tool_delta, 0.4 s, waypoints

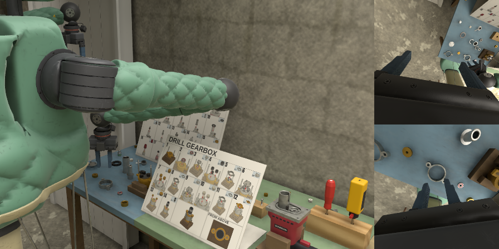R -333 663 1451, 0 100 0, 100 0 -3, 34. L -517 283 1775, 0 100 0, 81 0 -59, 110. Base. Camera 762, 0 32 95, 100 -1 0

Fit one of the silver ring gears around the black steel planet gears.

R500500555500501500543 L501500500 B500500500
